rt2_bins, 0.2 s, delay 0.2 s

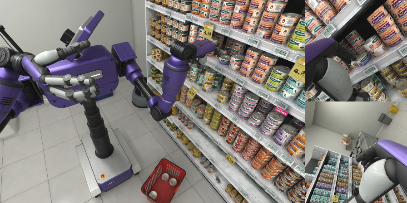R 629 -22 1670, 29 95 15, 93 -24 -27, 168, tips 26 -18 216, 37 182 218, 7 183 219, -22 184 213, -49 181 180. L 535 743 1397, -12 50 -86, 13 -85 -51, 134, tips 26 -20 218, 37 -180 219, 7 -181 219, -16 -58 117, -34 -60 106. Camera 1220 -111 1968, -64 39 -66, 52 85 0

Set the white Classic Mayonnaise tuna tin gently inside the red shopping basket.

0 128 128 128 128 128 128 0 128 128 128 128 128 128 128 128 128 128 128 128 128 128 128 131 151 125 126 127 127 51 128 128 128 128 128 128 128 128 128 128 128 128 128 128 128
